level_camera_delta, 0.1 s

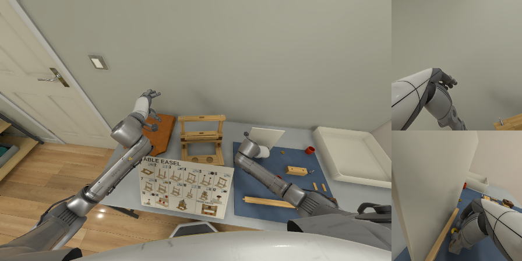R 383 791 446, 7 94 33, 100 -5 -7, 3, tips 17 37 122, 19 65 124, 7 47 75, -11 44 67. L -174 463 506, 30 72 63, 14 62 -77, 104, tips 9 10 133, 25 -112 135, 6 -113 135, -11 -113 131. Base. Camera 825, 0 78 62, 100 0 0

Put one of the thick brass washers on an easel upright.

R495489492499482504497t501510497i501490495m500500498r500500498 L500500500m500500500 B500500500
